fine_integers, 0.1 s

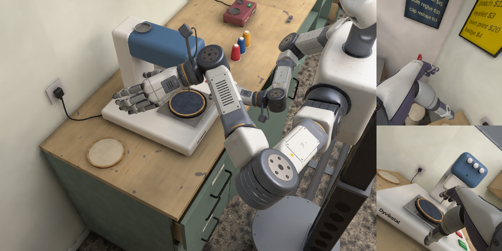R 449 18 152, 64 11 -76, 75 13 65, 96, tips 15 -12 123, 21 105 125, 4 106 126, -12 107 122, -28 104 102. L 524 424 564, 88 0 -48, -5 -99 -10, 96, tips 15 12 123, 21 -106 124, 4 -106 125, -13 -107 122, -28 -104 102. Camera 35 938 1203, 35 -55 -76, -87 -50 -4
44940,1771,15233,16674,19761,7337,9600,1505,-1223,12297,2085,10468,12457,403,10621,12555,-1232,10654,12200,-2827,10398,10246,52372,42412,56438,-26424,1482,-15746,9600,1502,1196,12309,2112,-10565,12424,395,-10619,12530,-1257,-10690,12154,-2816,-10438,10221

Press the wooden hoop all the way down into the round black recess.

done
